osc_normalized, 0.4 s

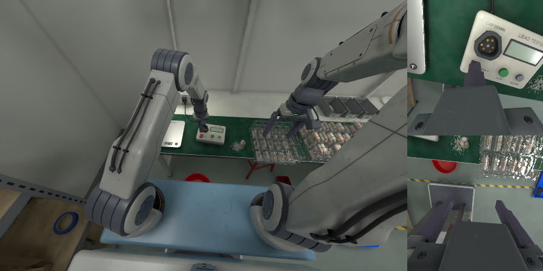R 560 -257 317, 0 0 -100, 0 -100 0, 80. L 740 53 84, -4 -1 -100, 32 -95 0, 0. Camera 233 5 738, 58 4 -81, 7 -100 0

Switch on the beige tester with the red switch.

[0.000, 0.000, 0.000, 0.000, 0.000, 0.000, -1.00, 0.007, -0.012, -0.088, 0.000, 0.000, 0.000, 1.00]
